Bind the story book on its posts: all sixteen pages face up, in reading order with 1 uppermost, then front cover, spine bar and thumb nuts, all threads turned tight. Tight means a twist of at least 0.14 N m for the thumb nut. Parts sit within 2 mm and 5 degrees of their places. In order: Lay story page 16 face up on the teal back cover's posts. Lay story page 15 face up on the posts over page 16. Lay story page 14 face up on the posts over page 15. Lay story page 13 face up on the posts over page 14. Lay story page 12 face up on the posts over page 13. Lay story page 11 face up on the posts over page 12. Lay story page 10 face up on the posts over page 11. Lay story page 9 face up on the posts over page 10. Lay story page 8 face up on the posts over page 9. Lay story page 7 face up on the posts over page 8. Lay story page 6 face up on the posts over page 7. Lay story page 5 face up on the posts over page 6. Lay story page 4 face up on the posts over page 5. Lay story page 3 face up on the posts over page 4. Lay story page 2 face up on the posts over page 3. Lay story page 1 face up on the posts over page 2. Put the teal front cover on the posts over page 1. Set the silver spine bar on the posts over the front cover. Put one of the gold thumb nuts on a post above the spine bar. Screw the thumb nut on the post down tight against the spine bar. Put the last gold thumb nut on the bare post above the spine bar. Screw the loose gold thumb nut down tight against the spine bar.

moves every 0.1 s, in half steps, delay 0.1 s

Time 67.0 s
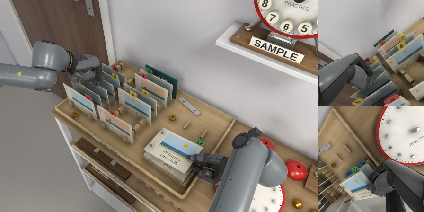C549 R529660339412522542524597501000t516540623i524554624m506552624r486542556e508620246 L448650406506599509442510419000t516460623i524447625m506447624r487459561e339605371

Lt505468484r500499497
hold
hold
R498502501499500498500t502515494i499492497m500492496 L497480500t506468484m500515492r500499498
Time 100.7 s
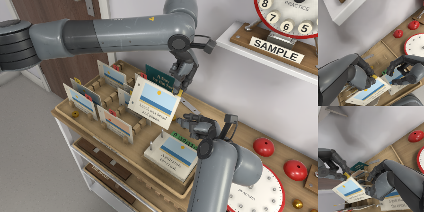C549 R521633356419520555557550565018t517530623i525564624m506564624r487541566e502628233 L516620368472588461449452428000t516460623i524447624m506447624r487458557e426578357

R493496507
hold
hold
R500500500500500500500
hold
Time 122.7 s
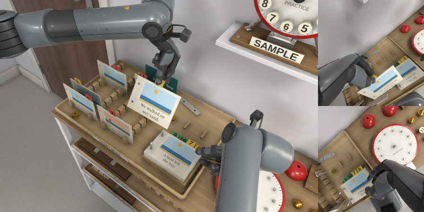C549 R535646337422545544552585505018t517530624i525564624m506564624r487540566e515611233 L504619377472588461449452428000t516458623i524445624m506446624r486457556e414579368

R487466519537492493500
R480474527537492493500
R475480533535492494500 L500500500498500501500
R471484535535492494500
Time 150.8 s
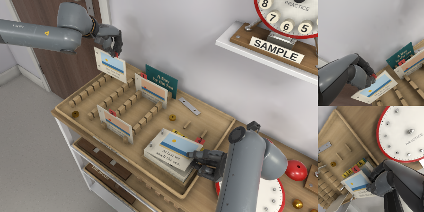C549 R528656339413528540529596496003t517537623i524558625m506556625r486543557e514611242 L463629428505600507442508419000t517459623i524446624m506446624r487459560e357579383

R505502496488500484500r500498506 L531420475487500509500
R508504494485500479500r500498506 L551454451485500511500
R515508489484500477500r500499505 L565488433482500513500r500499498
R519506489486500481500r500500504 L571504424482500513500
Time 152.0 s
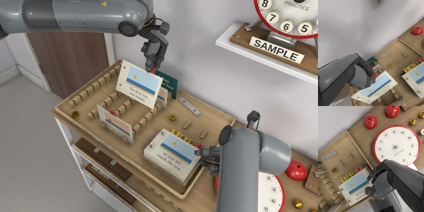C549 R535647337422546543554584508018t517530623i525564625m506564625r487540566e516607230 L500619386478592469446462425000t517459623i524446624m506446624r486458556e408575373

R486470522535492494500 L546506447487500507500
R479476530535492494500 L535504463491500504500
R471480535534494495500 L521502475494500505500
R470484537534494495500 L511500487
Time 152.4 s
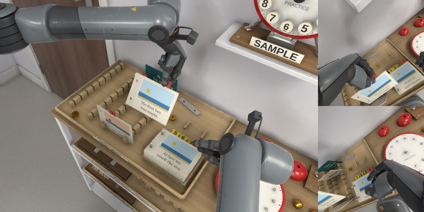C549 R532640342422538550557576532018t517530623i525564625m506564625r487540566e514611227 L509620375472588461449452429000t517459623i524446624m506446624r486458556e419574364

R471484535534494495500 L505500496
R471482535535494494500 L500500500
R471484535533494494500
R473484534533494494500
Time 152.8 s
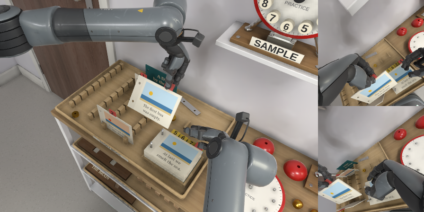C549 R525636350421528554558562553018t517530623i525564625m506564625r487540566e510617228 L510620374472588461449452429000t517459623i524446624m506446624r486458556e420574364

R473486532531494495500
R480490524523496498500
R487492517516498498500
R494496509509498499500
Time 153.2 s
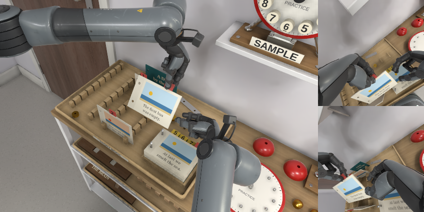C549 R521634356419520555557550565018t517530623i525564625m506564625r487540566e507621230 L510620374472588461449452429000t517459623i524446624m506446624r486458556e420574364

hold
hold
R499500498
R497500500
R491498504498496504500
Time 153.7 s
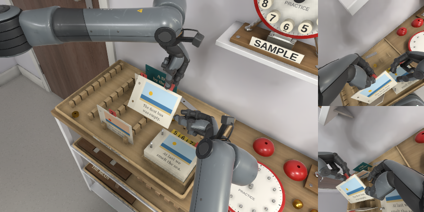C549 R520633357419519555557547568018t517530623i525564625m506564625r487540566e506622230 L510620374472588461449452429000t517459623i524446624m506446624r486458556e420574364

R483498510496492508500t500502500i500497500m500497500
R479498515495494506500t500504500i500495500m500495500
R479498515t500504500m500495500
R483498510500500500500t500504500i500495500m500495500
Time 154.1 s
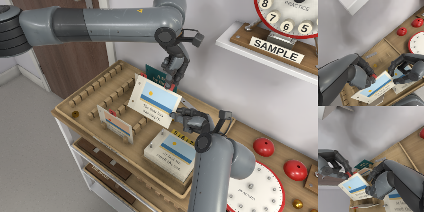C549 R516633360416517552552551568011t517533623i525560625m506560625r487540566e507622233 L510620374472588461449452429000t517459623i524446624m506446624r486458556e420574364

R487498507t500504500i500495500m500495500
R492500503i500495500m500495500
R497500502t500504500i499494500m500494500
R497500502t500504500 Lt506471485i499517492r500499500
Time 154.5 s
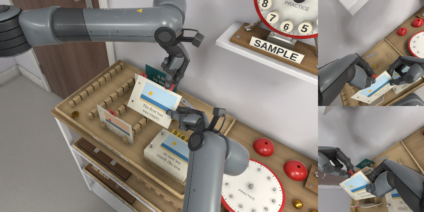C549 R514633361416517552552551568002t517536623i524556625m506555625r487540566e507623234 L510620374472588461449452429000t517459623i524446624m506446624r486458556e420574364

Rt500502500i500499499
Rt501511496i499494497m500495497r500500499
Rt503523490i499488494m500490493r500500497
Rt504531484i499483492m500485490
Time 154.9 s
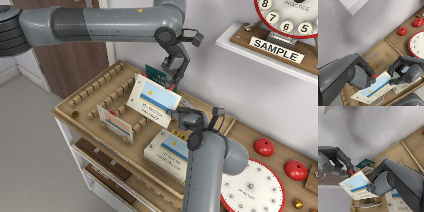C549 R514633361416517552552551568000t517538623i524554625m506552625r487541566e506623234 L510620374472588461449452429000t517459623i524446624m506446624r486457556e420574364

Rr500500497
Ri499483492r500500497 Lt504478490i499513494m500511494
Lt501492497i500505498m500504498
Rr500500497 L500498500t500501500i500499500m500499500
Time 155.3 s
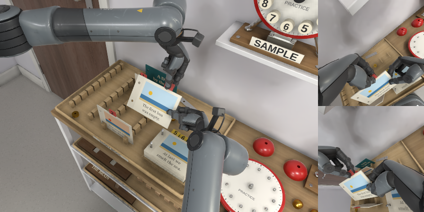C549 R514633361416517552552551568000t517540622i524553624m506552624r487541562e506623234 L510620374472588461449452429000t517459623i524446624m506446624r486457556e420574364

Lt500501500i500499500
Rr500500497 L501496502t500501500i500498500m500498500
L506480508t500501500i500498500m500498500
L506466515502500499500t500505500i500495500m500495500r500501502
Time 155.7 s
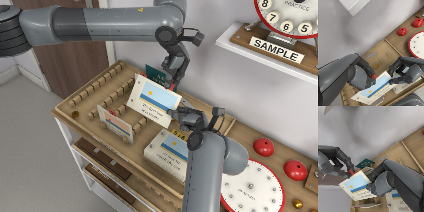C549 R514633361416517552552551569000t517540622i524553624m506552624r487541559e506623234 L510619374472587461449452429002t517462623i524443625m506444624r486457556e420574364

R504502495495500504500r500501499 L484478512510500493500t500506500r500501505
R506502491489502505500 L455500506516500488500r500501505e425508564
R508502487485502506500 L430520501521500485500i500499500r500501505
R508504484481502508500i499482492r500501499 L416532496524500482500m500499500r500501505
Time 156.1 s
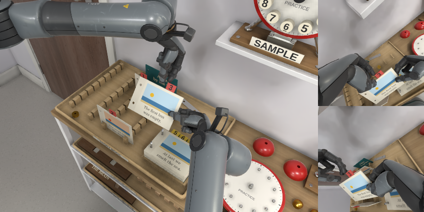C549 R515633360416517552552556565000t517540622i524554624m506552624r487541558e507622234 L505616376477592469447461425011t517467623i525439625m506439624r487458561e414573369

R513508481477502512500 L409542490528500480500r500501504
R520508473472502513500 L405548485528500480500r500501503
R522508472471502514500e522470499 L403550481528500480500
R520508473469502515500 L404548483530502481500
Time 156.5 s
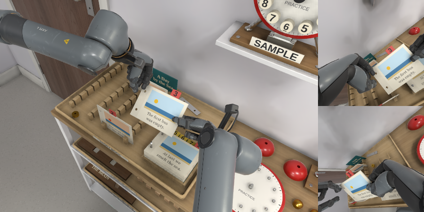C549 R518635355415519550547571553000t517540622i524553625m506552624r486542557e510618233 L485626376493599489443487419012t517467623i525439625m506439624r487459566e388579381

R520510473469502515500 L413550486527502483500r500500501
R520510473469502515500 L435554488518502487500e428518500
R522512472469502515500 L459554490511500492500
R523516471469504515500 L480546497508500497500
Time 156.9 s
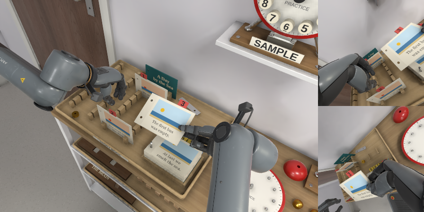C549 R523637348414520546537588531000t517540622i524553625m506552624r486542557e514611235 L468639373506600507443509419012t517467623i525439625m506439624r487460567e365586383

R522522472469502515500 L494532499
R520530473471502514500
R517536476472502513500
R515538479475502510500
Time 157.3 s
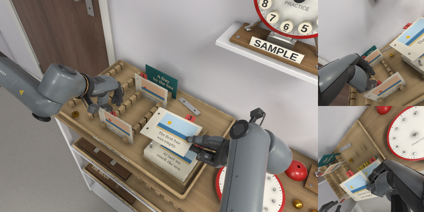C549 R527643343413520544528595511000t517540622i524553625m506552624r486542557e516609237 L467643373506599509442511419012t517467623i525439625m506439624r487460567e365588382

R511536485481500508500
R509528489487500507500
R504520492491500504500
L499500498
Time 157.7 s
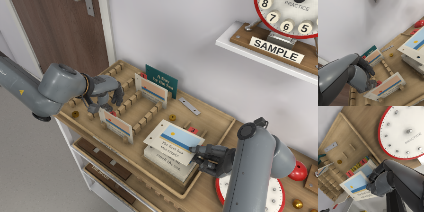C549 R529650339412520542522598499000t517540622i524553625m506552624r486542557e516608242 L467643373506599509442511419012t517467623i525439625m506439624r487460567e365588382

hold
hold
hold
R502500499
hold
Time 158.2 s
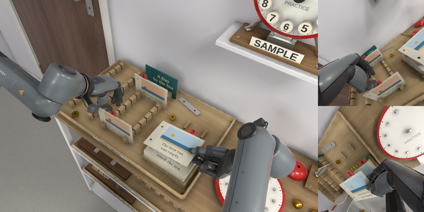C549 R529650339411521542522598498000t517540622i524553625m506552624r486542557e516608242 L467643373506599509442511419012t517467623i525439625m506439624r487460567e365588382

R499506498502502499500
R498512497504504495500t505529486m500486492r500501500
R498510497
hold
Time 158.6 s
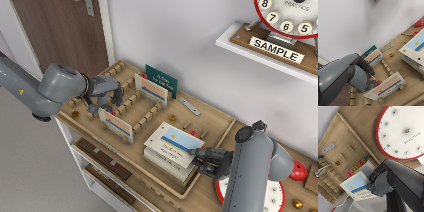C549 R529652339413522544524597499000t517539623i524553625m506552624r486543557e515609240 L467643373506599509442511419012t517467623i525439625m506439624r487460567e365588382

hold
R500506503 L495510496
R500510503503498500500 L490520493
R498510501 L494528495
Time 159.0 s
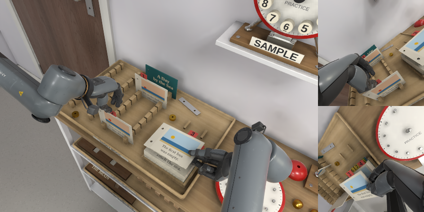C549 R529653339413522544524597499000t517539623i524553625m506552624r486543557e515610240 L466644373506599509442510419012t517467623i525439625m506439624r487460567e365588382

R500510500500500500500 L499528498t500499500i500502500m500502500
R500512500 L500520500t500496500i500505500m500504500
R500510500 L500512500m500504500
Li500505500m500505500
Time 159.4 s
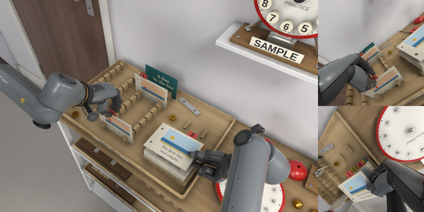C549 R529656339412521543524597500000t517539623i524553624m506552624r486543557e515610241 L466649372506599509442510419008t517465623i525442625m506441624r487460567e364591382

R498502501 Lt500497500i500505500m500505500
Lt500497500i500505500m500505500
Lt500497500m500504500
R498498501 Lt501494498i500503498m500503498r500500499
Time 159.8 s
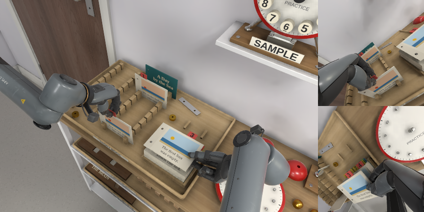C549 R529656339412521543524597500000t517539623i524553624m506552624r486543557e515611241 L466650372506599509442511419000t517463624i524446625m506446625r487460567e364592382

R498488501 Lt502482493i499509496m500507495r500500497
R499478498 Lt504471486i499514493m500512492
R499476498 Lt504470485i499516493m500514492r500500497
R500480500 L499500498r500500497
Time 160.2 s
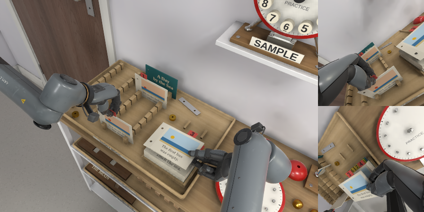C549 R529653339412522543524597500000t517539623i524553625m506552624r486543557e515610241 L466650372506599509442510419000t517460622i524447624m506447624r487460564e364592382

R501488502 Lr500500497
R500496500 Li499516492r500500497
Lr500500497
hold
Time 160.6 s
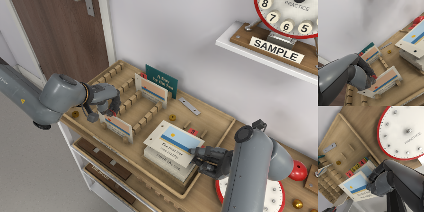C549 R529651339412522543524597500000t517539623i524553625m506552624r486543557e515609240 L466650372506599509442511419000t516460622i524447624m506447624r487460561e364592382

Lr500499497
R500504500497500500500
R502506499496500498500
R500504500 Lt505472486r500499499
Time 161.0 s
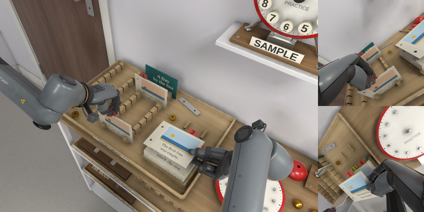C549 R529652339413523543524597498000t517539623i524553625m506552624r486543557e515609241 L466650372506599509442511419000t516460622i524447624m506447624r487459557e364592382

R499502498
hold
hold
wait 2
R500506500499500498500
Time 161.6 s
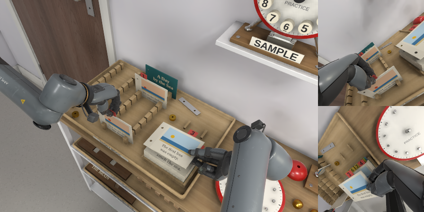C549 R529652339413523543525597498000t517539623i524553625m506552624r486543557e515609240 L466650372506599509442511419000t516460622i524447624m506447624r487458557e364592382

R500510500497500500500
R500510500
R500512500
R500512500
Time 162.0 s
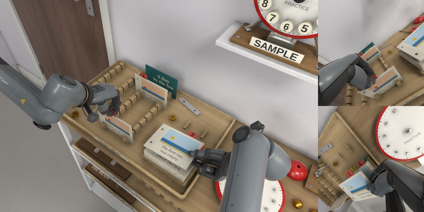C549 R529654339413524543525597497000t517539623i524553625m506552624r486543557e515610241 L466650372506599509442511419000t516460622i524447624m506447624r487458557e364592382

R500510500
R500506500
hold
hold
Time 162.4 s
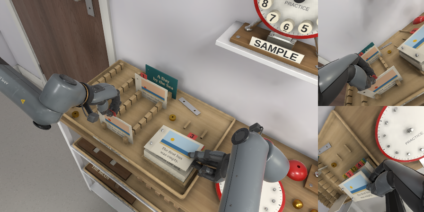C549 R529656339413524543525597497000t517539623i524553625m506552624r486543557e515610242 L466650372506599509442511419000t516460622i524447624m506447624r487458557e364592382

hold
R499498498498500497500t503515494i499490496m500493496 L500480500
R497498500496500495500t500501500i500499500m500499500 L501458502e499474506
R497498500497500492500t500499500i500501500m500501500 L504438505495500504500
R496496498496500491500t500499500i500502500m500502500 L507426513489500508500
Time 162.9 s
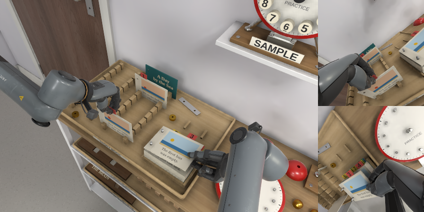C549 R529656339413526542527596495000t517538623i524554625m506552624r486543557e515610241 L466646372506599509442511419000t516460622i524447624m506447624r487458557e364589382

R496498498494500492500t500499499i500502499m500502499 L515422524481500514500
R497500500495500494500t500498500i500503500m500503500 L522422531476500518500
R502502499492498489500t500494500i501507500m500508500r500498504 L525422531472500520500
R505502496488498484500i501505500m500507500r500498506 L533428528471500521500e551456503
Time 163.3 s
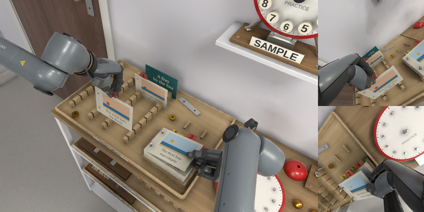C549 R528656339415533541533594492003t517536623i524556624m506555624r486543557e515609240 L469629376497600496442495419000t516460622i524447624m506447624r487458557e367580384

R508504494485500479500t500497500r500498507e510482500 L556450516471500518500
R513508491484500477500r500499505 L581474503474500516500
R518504487486500481500r500499504 L593496495479500515500
R519500486491500487500t500498500i500503500m500502500 L595508491481500514500
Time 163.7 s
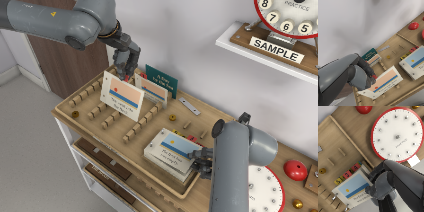C549 R531658337422551536548586481013t517532623i525562625m506562624r487541564e517605240 L483618379481594473445467423000t516460622i524447624m506447624r487458557e390573381

R516486491503498490500 L582510490484498512500
R506476498515496494500i500502500r500500501 L566508492489498508500
R503464500525494497500 L548506495492500506500
R507454503532492497500 L532504499495500504500
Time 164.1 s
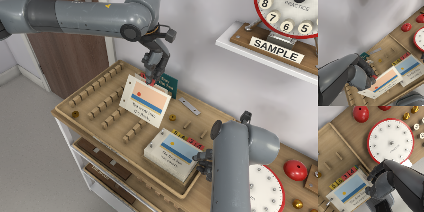C549 R534654336425554537554583487017t517530623i525564624m506564624r487540566e518604236 L500619377473588462449453428000t516460622i524447624m506447624r487458557e409573372

R505454506534492495500 L516502501498498501500
R500458510534492495500
R493464515535492497500
R488468521536492496500 L500500500
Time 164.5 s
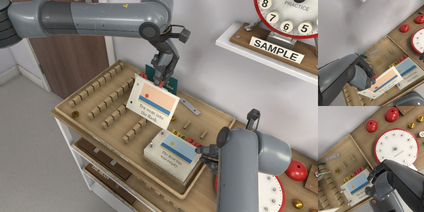C549 R535646337424548544557582508017t517530623i525564624m506564624r487540567e517604230 L503620377472587460450451429000t516460622i524447624m506447624r487458557e412573370

R481476528535492494500
R475482533534492495500
R471484535535492497500
R471484535536492496500
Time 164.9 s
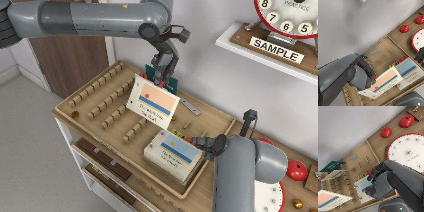C549 R531640343423538551558574533017t517530623i525564624m506564624r487540567e515608226 L503620377472587460450452429000t516460622i524447624m506447624r487458557e412573370

R470484537535492494500
R471484535534492495500
R473484534534494495500
R476486532532494497500
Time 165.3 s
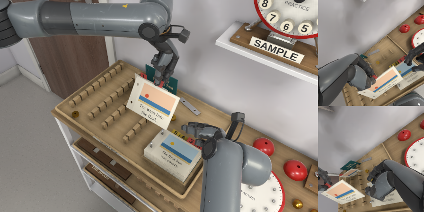C549 R524636351421527554558561554017t517530623i525564624m506564624r487540567e511615227 L503620377472588460450452429000t516460622i524447624m506447624r487458557e412573370

R482490526525494497500
R487494517516496498500
R491496509 Lt506471486i499517492r500499500
R497498502503500500500
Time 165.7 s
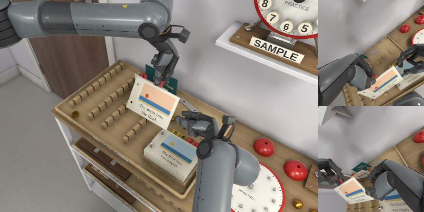C549 R520633357419519555557547567017t517530623i525564624m506564624r487540567e508620229 L503620377472588460450452429000t516460622i524447624m506447624r487458557e412573370

hold
hold
R486502501501496502500
R472502503502494506500t500501500i500498500m500498500
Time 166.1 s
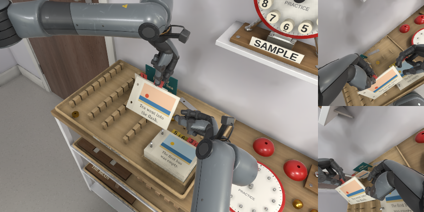C549 R520633357419518556557547568017t517530623i525564624m506564624r487540567e508621230 L503620377472588460450452429000t517460622i524447624m506447624r486457557e412573370

R471500508t500503500i500496500m500496500
R477500512500498500500i500496500
R483500510i500495500m500496500
R489498508t500502500i500495500m500496500
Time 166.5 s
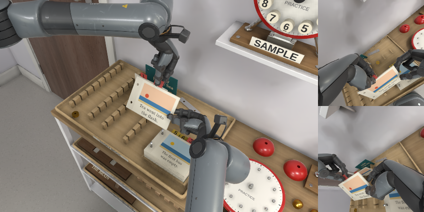C549 R514633359417516553554547570012t517532623i525561625m506561624r487540567e507622230 L503620377472588460450452429000t517460622i524447624m506447624r486457557e412573370

R494498505t500502501i500495500m500496500
R495500504t500503501i500495500m500496500
Rt500503500i500495500m500496500
R497500500t500505500m500496500
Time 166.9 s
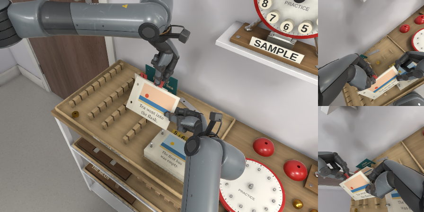C549 R513633360417516553554547570005t517534624i524556625m506556624r487540567e507622231 L503620377472587460450452429000t517460622i524447624m506447624r486457557e412573370

Rt500505500i500499500m500496500
Rt501506498i500496498m500498499
Rt502518493i499489496m500493496r500500498
Rt504528486i499483492m500488492r500500497
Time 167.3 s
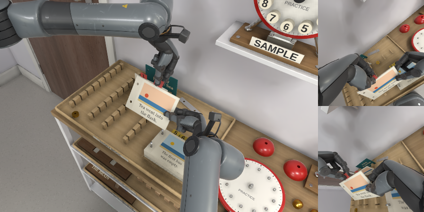C549 R512633360417516553554547570000t517537624i524554625m506553625r487540567e507622231 L503620377472587460449452429000t517460623i524447624m506447624r486457557e412573370

Rt504530485i499482492m500487492 Lt504478490i499513494m500510495
Rt504530485i498481491m500486492r500500497 Lt501492497i500505498m500503498
Rr500500497 L500498503t500501500i500499500m500499500
Lt500501500i500499500m500499500
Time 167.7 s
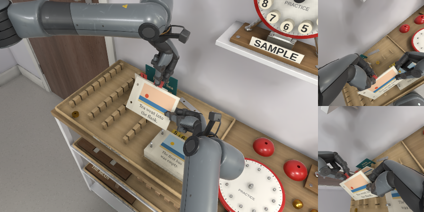C549 R512633360417516553554547570000t517539623i524553625m506552623r487540563e507622231 L503620377472587460450452429000t517461623i524447624m506447624r486457557e412573370

R500500500r500500497 L501494502t500501500i500498500m500498500
L506478508t500501500i500498500m500498500
L508466521502500499500t500504500i501494500m500495500r500501501
R504500495495500504500r500501498 L499480540510500493500t500505500m500495500r500501505
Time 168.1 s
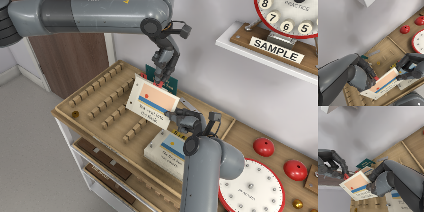C549 R512633360417516553554547570000t517539623i524553625m506551624r487540560e507622231 L504616378472588460450452428003t517463623i524444625m506444624r486457557e413572370

R509502489487502507500e512482496 L485504558519500486500t500504500
R514504485480502510500 L470526571526500481500m500498500r500501505
R514506482474502512500r500501498 L461542575529500479500r500501505
R518508477472502513500 L459550574529500479500t500500501m500499501e418526537
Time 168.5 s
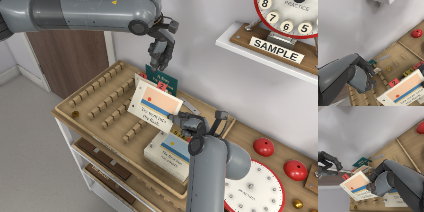C549 R515634357416517552551558563000t517539623i524553625m506551624r487541558e509619230 L500619392482595475445469422012t517467623i525439625m506440624r487458562e406573374

R521508475469502515500 L461550572531500478500r500501503e421526530
R522508472466502515500 L461548570531500478500r500501502e426524524
R523508474468504513500 L462550567529500479500e433530516
R521508475469504515500 L468554555523500484500e447532509
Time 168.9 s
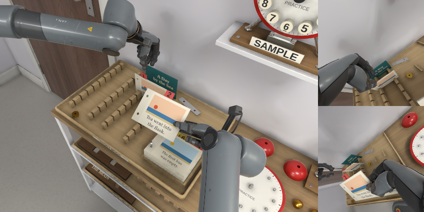C549 R519636352415520549545576546000t517539623i524553625m506551624r487542556e513614231 L492630409498600497442497418012t517468624i525439625m506439625r487460566e389578381

R521508475469502515500 L478558541516500488500
R523512474466502515500 L489550523510500493500
R523516474466502515500 L496538508
R523524474469502515500 L498520501
